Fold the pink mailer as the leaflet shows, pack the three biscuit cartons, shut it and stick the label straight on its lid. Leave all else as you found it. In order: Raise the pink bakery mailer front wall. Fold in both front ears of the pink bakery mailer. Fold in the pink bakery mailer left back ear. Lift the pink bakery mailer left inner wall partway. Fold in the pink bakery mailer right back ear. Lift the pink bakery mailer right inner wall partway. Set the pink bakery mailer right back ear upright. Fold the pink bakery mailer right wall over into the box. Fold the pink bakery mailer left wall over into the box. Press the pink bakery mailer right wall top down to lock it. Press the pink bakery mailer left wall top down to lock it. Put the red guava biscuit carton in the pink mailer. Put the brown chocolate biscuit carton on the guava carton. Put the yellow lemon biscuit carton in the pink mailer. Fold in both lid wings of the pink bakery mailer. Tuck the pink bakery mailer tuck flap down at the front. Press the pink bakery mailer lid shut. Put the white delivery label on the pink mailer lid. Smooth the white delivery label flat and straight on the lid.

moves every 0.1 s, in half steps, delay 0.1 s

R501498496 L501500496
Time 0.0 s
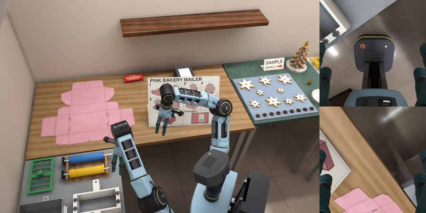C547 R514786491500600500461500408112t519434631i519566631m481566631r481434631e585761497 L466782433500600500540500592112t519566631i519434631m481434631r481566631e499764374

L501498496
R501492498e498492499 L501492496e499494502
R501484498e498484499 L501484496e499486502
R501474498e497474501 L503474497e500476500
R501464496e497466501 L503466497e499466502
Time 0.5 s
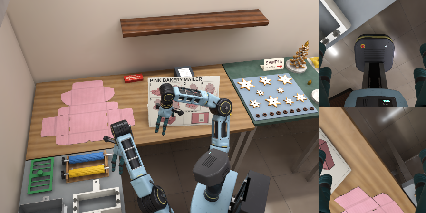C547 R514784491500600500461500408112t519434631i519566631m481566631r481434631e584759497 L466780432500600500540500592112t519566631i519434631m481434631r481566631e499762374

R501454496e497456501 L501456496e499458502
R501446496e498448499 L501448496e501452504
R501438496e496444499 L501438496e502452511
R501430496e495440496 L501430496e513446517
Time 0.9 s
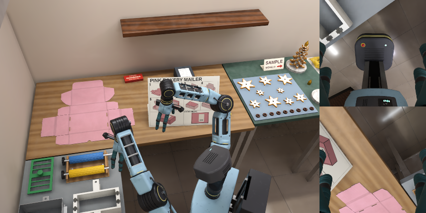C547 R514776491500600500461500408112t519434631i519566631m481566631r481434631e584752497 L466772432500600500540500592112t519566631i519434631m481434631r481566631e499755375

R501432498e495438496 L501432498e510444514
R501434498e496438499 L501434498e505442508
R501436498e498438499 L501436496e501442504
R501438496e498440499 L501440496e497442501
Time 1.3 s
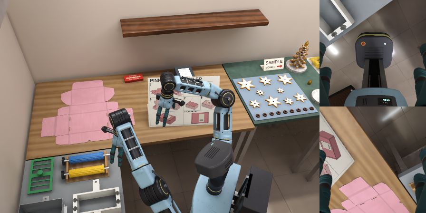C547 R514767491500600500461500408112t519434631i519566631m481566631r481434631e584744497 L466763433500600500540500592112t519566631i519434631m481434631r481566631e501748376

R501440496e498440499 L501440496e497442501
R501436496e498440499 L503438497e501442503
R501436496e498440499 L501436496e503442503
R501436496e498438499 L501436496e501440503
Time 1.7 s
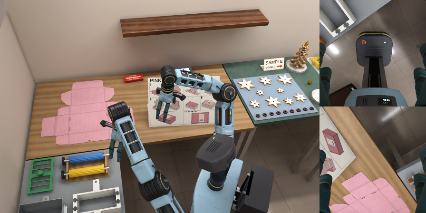C547 R514756491500600500461500408112t519434631i519566631m481566631r481434631e584732497 L466752433500600500540500592112t519566631i519434631m481434631r481566631e501735376

R501440496e498440499 L501440496e496442501
R501440496e498440499 L501440496e497442501
R501438498e498440499 L501440496e499442502
R501438498e498440499 L501440496e497444501
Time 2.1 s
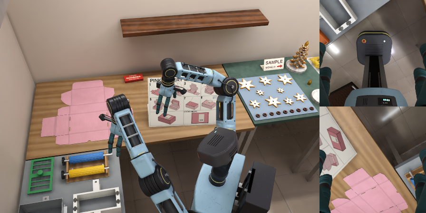C547 R514746491500600500461500408112t519434631i519566631m481566631r481434631e584722497 L465742432500600500540500592112t519566631i519434631m481434631r481566631e501726376

R503438499e498440499 L503438497e499442502
R503438497e498440499 L503438497e499442502
R501436496e498440499 L501436496e501442503
R501436496e496438499 L501436496e501442503
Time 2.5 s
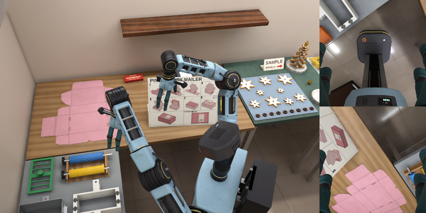C547 R514738491500600500461500408112t519434631i519566631m481566631r481434631e584715497 L466733433500600500540500592112t519566631i519434631m481434631r481566631e501718376

R501436496e496438499 L501436496e499442502
R501436496e498438499 L501438496e497442501
R501438496e498438499 L501438496e497442501
R501438496e498440499 L501440496e496442499
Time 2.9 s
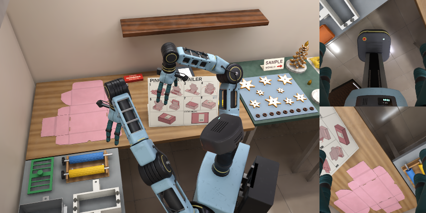C547 R514726491500600500461500408112t519434631i519566631m481566631r481434631e584702497 L466722433500600500540500592112t519566631i519434631m481434631r481566631e501706376

R501438496e498440499 L501438496e497442501
R501436496e496440499 L501438496e499442502
R501436496e496438499 L502438494e499442502
R501438496e496440499 L504438495e499442502
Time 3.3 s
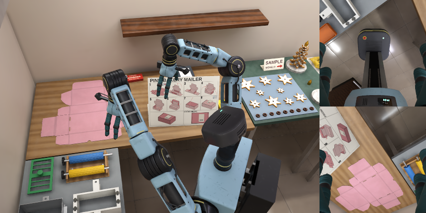C547 R514716491500600500461500408112t519434631i519566631m481566631r481434631e584692497 L465712433500600500540500592112t519566631i519434631m481434631r481566631e501696376

R501438496e498440499 L504438495e499442502
R501440496e498440499 L501440496e497444501
R501438496e498440499 L501440496e497444501
R501440496e497440501 L501442496e496444501
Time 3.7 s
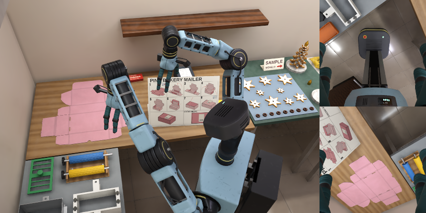C547 R514707491500600500461500408112t519434631i519566631m481566631r481434631e584683497 L466703433500600500540500592112t519566631i519434631m481434631r481566631e501686376

R501444496e499442502 L501446496e491446497
R501450496e501446504 L502452494e488444487
R501460496e501454504 L502460494e490452488
R501468496e499466502 L502470494e494464493
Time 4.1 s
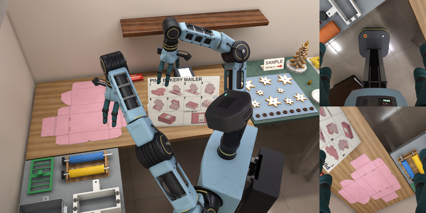C547 R514699491500600500461500408112t519434631i519566631m481566631r481434631e584676497 L466696433500600500540500592112t519566631i519434631m481434631r481566631e500679375

R503480497e497480501 L504480495e498480499
hold
hold
R501496496 L501496496
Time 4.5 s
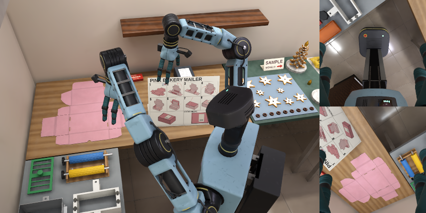C547 R514697491500600500461500408112t519434631i519566631m481566631r481434631e585672497 L466693433500600500540500592112t519566631i519434631m481434631r481566631e499674374

hold
hold
hold
hold
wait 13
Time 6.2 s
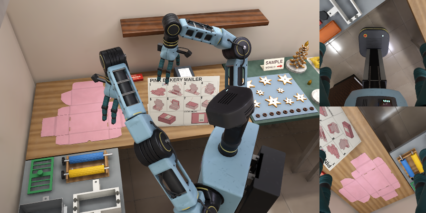C547 R514696491500600500461500408112t519434631i519566631m481566631r481434631e585671497 L465692433500600500540500592112t519566631i519434631m481434631r481566631e499674374

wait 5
R499498496501500503500
R493498491504496508500
R481498482507490515500e506492489
R468496471511484523500e512486483
R455492460517476534500e520480475
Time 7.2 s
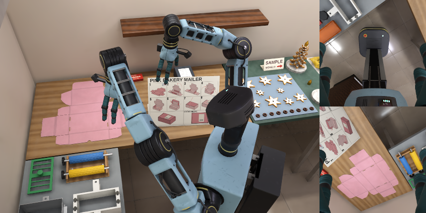C547 R512696489494600502464500407112t519434631i519566631m481566631r481434631e586671496 L465692433500600500540500592112t519566631i519434631m481434631r481566631e499674375

R443488452522470544500e528476470
R429482455530466558500e536476466
R413464487544474571500e542480466
R399434538560488586500
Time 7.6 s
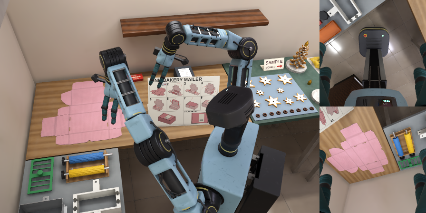C547 R502695484471595512478505403112t519434631i519566631m481566631r481434631e589668492 L465692433500600500540500592112t519566631i519434631m481434631r481566631e499674374

R396396575571498598500
R403360584577496605500
R420334560581484604500
R441322527585472599500e543506492
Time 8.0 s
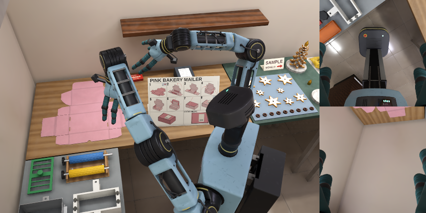C547 R483675497425551542471531409112t519434631i519566631m481566631r481434631e597666489 L465692433500600500540500592112t519566631i519434631m481434631r481566631e499674375

R461330496585464587500e541508494
R480352473582458573500e535508498
R490384456580454555500e529510502
R498422442577452539500e524512504
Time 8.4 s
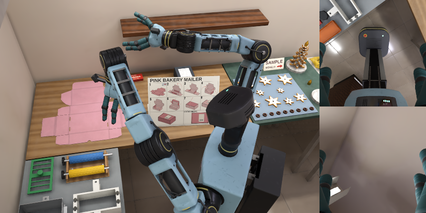C547 R477649496406496534470556423112t519434631i519566631m481566631r481434631e603667488 L466692433500600500540500592112t519566631i519434631m481434631r481566631e499674374

R502462430575450521500e521514508
R504500425571452505500e517516511
R506534430567456491500e517516512
R509560441563462478500
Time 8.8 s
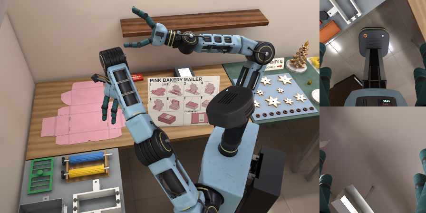C547 R477644486402480508480578441112t519434631i519566631m481566631r481434631e605668488 L465692433500600500540500592112t519566631i519434631m481434631r481566631e499674375

R509578458558470470500
R511586474553478466500e512512509
R512586490547486466500e508510507
R513578500537492469500
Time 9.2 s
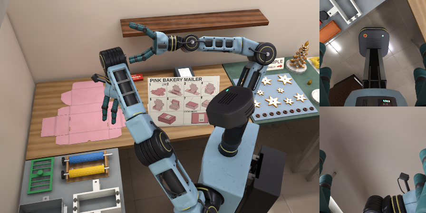C547 R478656480401496487500594467112t519434631i519566631m481566631r481434631e608670489 L466692433500600500540500592112t519566631i519434631m481434631r481566631e499674375

R512568507529496472500
R511552506523498479500
R509534505514498484500
hold
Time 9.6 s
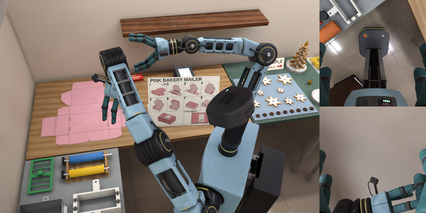C547 R480667481402512485514597483112t519434631i519566631m481566631r481434631e610672489 L466692433500600500540500592112t519566631i519434631m481434631r481566631e499675375

R503506499504500495500
hold
hold
hold
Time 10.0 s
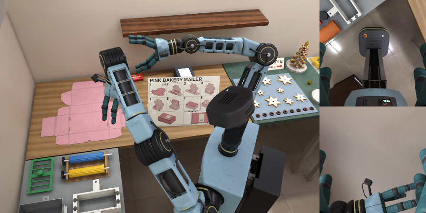C547 R480669481402515486517597486112t519434631i519566631m481566631r481434631e610671489 L465692433500600500540500592112t519566631i519434631m481434631r481566631e499675375

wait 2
R503498492
hold
R503496492
hold
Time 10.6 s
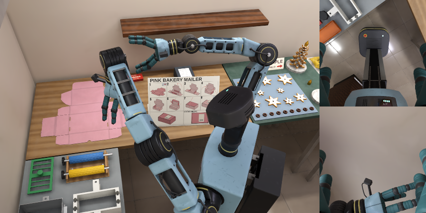C547 R480669481402515486517597485112t519434631i519566631m481566631r481434631e610671488 L466692433500600500540500592112t519566631i519434631m481434631r481566631e499675375

hold
hold
L489536471500506500500t500498500i500502500m500502500r500497500
L477572447500512500500t500488500i500512500m500512500r500488500
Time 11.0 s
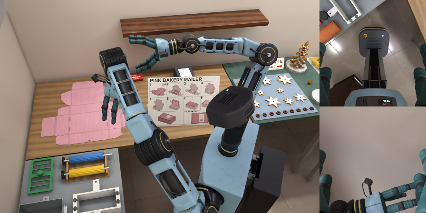C547 R480668481402515486517597485112t519434631i519566631m481566631r481434631e610671488 L465693432500600499540501591112t519566631i519434631m481434631r481566631e499674373

R502500494 L467604420502516501500t500488500i500512500m500512500r500488500
L463620408503520499500t500489500i500511500m500511500r500489500
L463628403503522499500t500493500i500507500m500507500r500493500e450516373
L464632406501522498500t500493500i500511501m500511501r500489501e458526389
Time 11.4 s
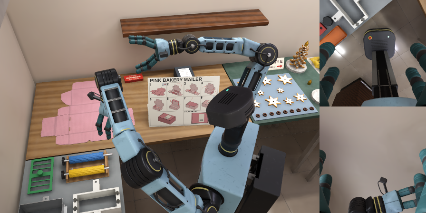C547 R480669481402515486518597486112t519434631i519566631m481566631r481434631e610671488 L460709421500600500548500588091t519553631i519446631m481446631r481554631e491672356

L463632408500522500500t500496500i500504500m500504500r500496500
L463632408500522500500t500497500i500505500m500505500r500495500
L462632407500522500500t500488500i500517499m500517499r500483499
L460632405500522500500t500498500i500501500m500501500r500499500
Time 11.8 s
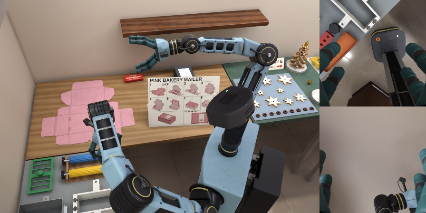C547 R480669481402515486517597485112t519434631i519566631m481566631r481434631e610671488 L453733405500600500559500580075t519546631i519455632m481455632r481545632e484679334

L460632405498522499500t500502499i500497499m500497499r500504499
L460632405498522499500
L462632407500522500500e477580428
L462632407500522500500t500502500r500502500e479592429
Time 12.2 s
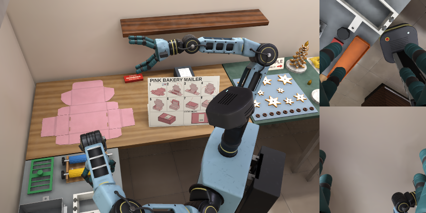C547 R480669481402515486518597486112t519434631i519566631m481566631r481434631e610671488 L446754390500600500569500573078t519548631i519453631m481453631r481548631e480690322

L462632407500522500500
L459632408500522500500e492590442
L470604425499518502500e499566455
L483562453499510502500e501540473
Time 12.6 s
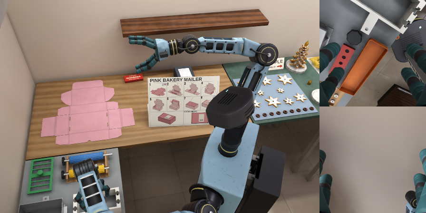C547 R480669481402516486518597486112t519434631i519566631m481566631r481434631e610671488 L439775376501600500577499564080t519549631i519452631m481452631r481548631e478704312

Le500520489
hold
hold
hold
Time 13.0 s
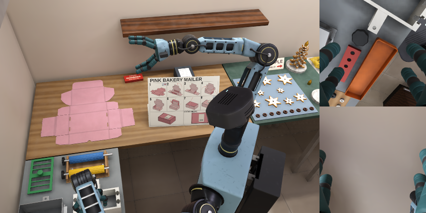C547 R480669481402515486517597486112t519434631i519566631m481566631r481434631e610671488 L438778373500600500578500562080t519549631i519452631m481452631r481548631e478706310

hold
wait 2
L504498499
hold
hold
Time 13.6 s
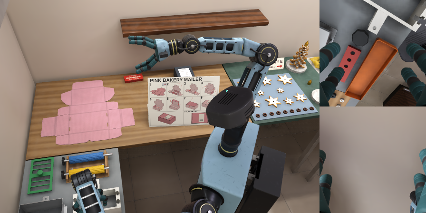C547 R480669481402515486518597486112t519434631i519566631m481566631r481434631e610671488 L439778373500600500578500562080t519549631i519452631m481452631r481548631e478706310

hold
hold
R504498501499500502500
R510494512497502503500e504512512
R519490528492504505500
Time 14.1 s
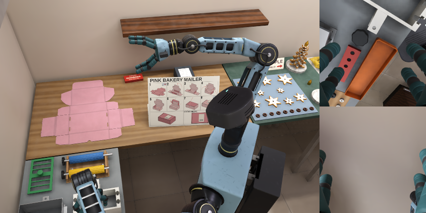C547 R480669481402515486517597485112t519434631i519566631m481566631r481434631e610671489 L439778373500600500578500562080t519549631i519452631m481452631r481548631e478706310

R533486550485506507500
R543484569479506510500
R551488587472506511500
R557498595465504513500e536586554
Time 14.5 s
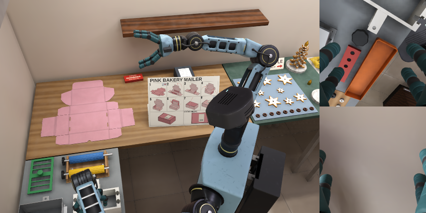C547 R486666491401509488512596475112t519434631i519566631m481566631r481434631e615678494 L439778373500600500578500562080t519549631i519452631m481452631r481548631e478706310

R554512596458500515500e530606562
R545528587452494514500e517624570
R525546565449486511500e497634573
R498562533448476509500e471638574
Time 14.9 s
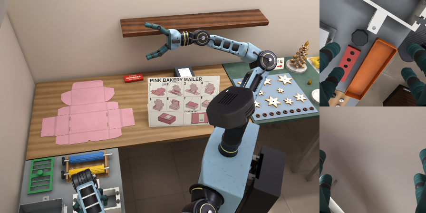C547 R493668504401499486506589455112t519434631i519566631m481566631r481434631e619691501 L439778374500600500578500562080t519549631i519452631m481452631r481548631e478707310

R467574490450464503500e436634575
R435582444454452498500e401626572
R407588400461440490500e366612564 Le499502502
R385596360469434480500e336592553
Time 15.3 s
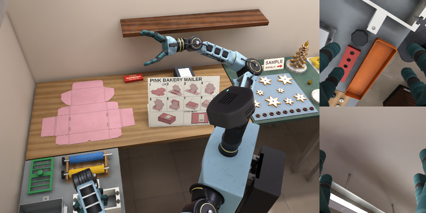C547 R486682501407491464519572433112t519434631i519566631m481566631r481434631e607718516 L439778374500600500578500562080t519549631i519452631m481452631r481548631e478707310

R372604319481428472500e309564534
R370616280493424461500e295532513
R382628251508424454500e287502488
R407640230525424449500e292476464
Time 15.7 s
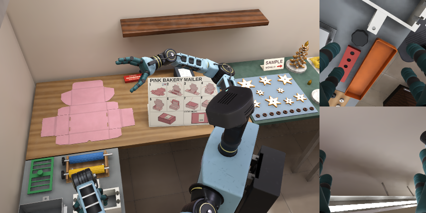C547 R465700470428502430557559443112t519434631i519566631m481566631r481434631e576726519 L439778374500600500578500562080t519549631i519452631m481452631r481548631e478707310

R438652226540428449500e301452440 Le499498504
R469664240557434448500e317434418
R496674271572442454500e335416397
R516678316583450458500e358406382
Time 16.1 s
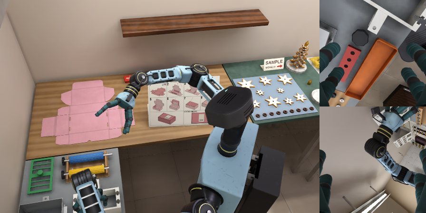C547 R458726427465537414587548486112t519434631i519566631m481566631r481434631e545718508 L438778373500600500578500562080t519549631i519452631m481452631r481548631e478706310

R525674368591458465500e383404372
R525662420595468473500e406408368
R519642464597476480500e428412365
R512618502594482487500e447422370
